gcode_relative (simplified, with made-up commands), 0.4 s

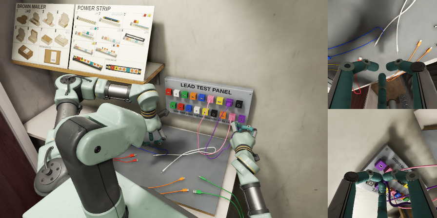R 707 -9 177, 91 41 -4, -41 88 -23, 5, tips 0 -10 133, 10 4 133, -10 5 133. L 443 276 142, -1 0 -100, 28 -96 0, 20, tips 0 18 133, 15 -9 132, -16 -9 132. Base. Camera -78 -221 799, 65 52 -56, 60 -80 -6

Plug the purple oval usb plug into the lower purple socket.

T1 G91 G1 X7.9 Y1.0 Z-1.6 A7.5 B1.8 C0.2 S0.0
T1 M100 (index) -0.5 0.0 -1.1
T1 M100 (middle) 1.0 0.0 -1.0
T2 G91 G1 X0.0 Y0.0 Z0.0 A0.0 B0.0 C0.0 S19.5
